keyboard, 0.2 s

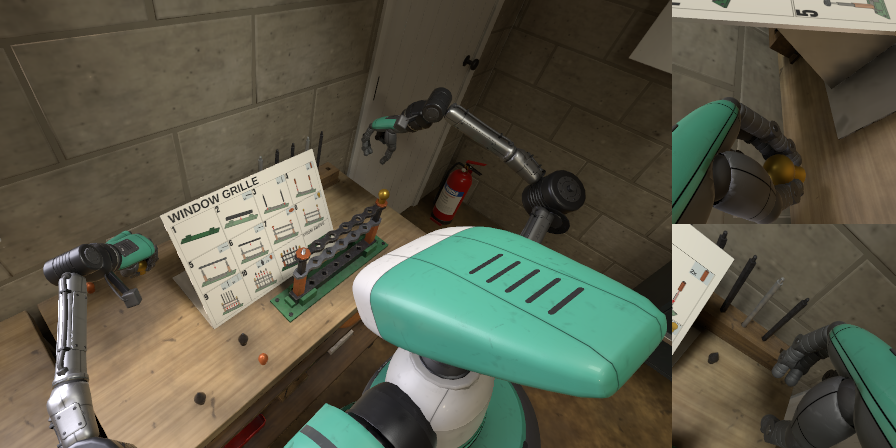R 189 541 802, -3 100 0, -72 -2 69, 35, tips 15 22 124, 24 72 125, 6 72 125, -10 40 66, -21 39 59. L -343 711 491, -23 94 23, -49 9 -87, 10, tips 15 -32 124, 24 -56 126, 7 -58 125, -10 -40 59, -20 -38 56. Base. Camera 815, 11 71 69, 99 -15 0

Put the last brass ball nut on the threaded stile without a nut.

L> d15 r30 s31 k1 l1 x10
